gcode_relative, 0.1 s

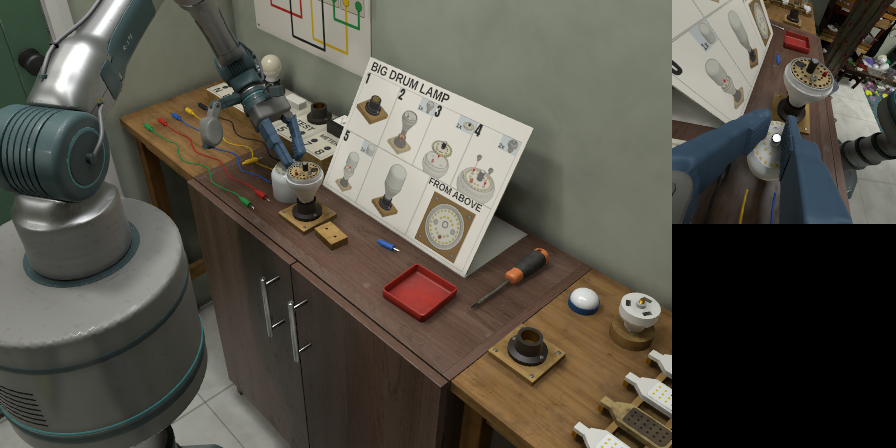R 547 -53 92, -36 -72 -60, -90 44 1, 18. Base. Camera -466 -731 863, 69 39 -62, 46 -88 -4

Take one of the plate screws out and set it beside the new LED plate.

G91 G1 X-0.8 Y0.6 Z1.4 A0.0 B0.0 C0.0 S25.9
